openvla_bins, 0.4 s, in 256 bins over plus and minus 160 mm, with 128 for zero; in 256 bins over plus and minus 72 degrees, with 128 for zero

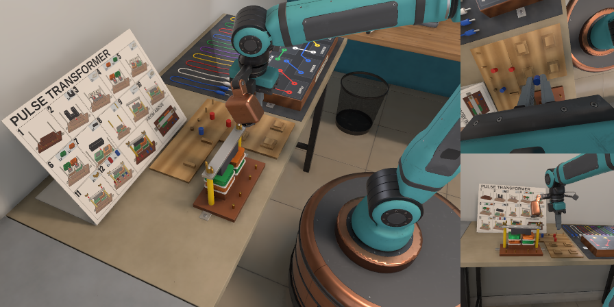R 64 -129 984, 7 58 81, 90 31 -31, 14. Camera 726, 0 -71 -70

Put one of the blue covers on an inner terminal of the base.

128 176 87 128 83 84 0
